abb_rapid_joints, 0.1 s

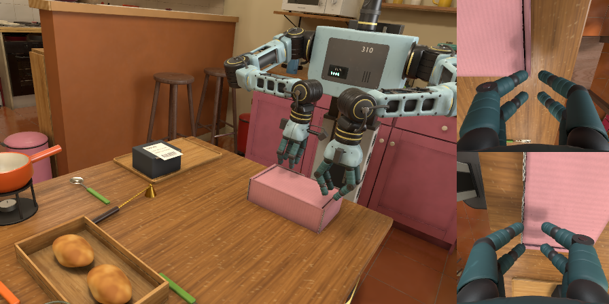R joints 66 25 -81 103 69 -97 74, 408 -54 114, -2 -7 -100, 100 4 -3, 24, tips 18 -20 131, 19 20 131, -19 19 131, -19 -20 131. L joints 83 28 -93 79 85 -83 -43, 538 122 134, 0 0 -100, 7 100 0, 13, tips 18 15 131, 19 -14 131, -19 -15 131, -19 15 131. Torso joints 692. Base. Camera 1305 266 521, -79 -47 -39, -55 83 10
T_ROB_R: MoveAbsJ [66.3,25.1,-81.3,103.1,69.0,-97.5,73.6], vmax, fine, tool0;
T_ROB_R: g_MoveTo 23.6;
T_ROB_R: Set_thumb [18.5,-20.1,131.1];
T_ROB_R: Set_index [18.6,19.7,131.0];
T_ROB_R: Set_middle [-18.6,19.4,130.8];
T_ROB_R: Set_ring [-18.6,-19.6,130.9];
T_ROB_L: MoveAbsJ [82.7,27.9,-92.5,78.5,84.8,-82.8,-43.0], vmax, fine, tool0;
T_ROB_L: g_MoveTo 13.1;
T_ROB_L: Set_thumb [18.5,14.9,130.8];
T_ROB_L: Set_index [18.6,-14.5,130.8];
T_ROB_L: Set_middle [-18.6,-14.7,130.9];
T_ROB_L: Set_ring [-18.6,14.8,131.1];
Set_torso [691.6];
Set_base [0.0,0.0,0.0];

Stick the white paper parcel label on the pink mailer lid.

T_ROB_R: MoveAbsJ [68.9,25.5,-83.3,102.3,70.4,-101.9,64.6], vmax, fine, tool0;
T_ROB_R: g_MoveTo 24.1;
T_ROB_R: Set_thumb [18.5,-20.3,130.7];
T_ROB_R: Set_index [18.6,20.2,130.9];
T_ROB_R: Set_middle [-18.6,19.8,130.9];
T_ROB_R: Set_ring [-18.6,-19.9,131.0];
T_ROB_L: MoveAbsJ [82.4,34.9,-92.8,90.2,83.6,-82.7,-38.2], vmax, fine, tool0;
T_ROB_L: g_MoveTo 13.8;
T_ROB_L: Set_thumb [18.4,15.2,130.8];
T_ROB_L: Set_index [18.6,-14.8,131.1];
T_ROB_L: Set_middle [-18.6,-14.6,131.1];
T_ROB_L: Set_ring [-18.6,14.7,131.5];
Set_base [0.1,0.0,0.0];
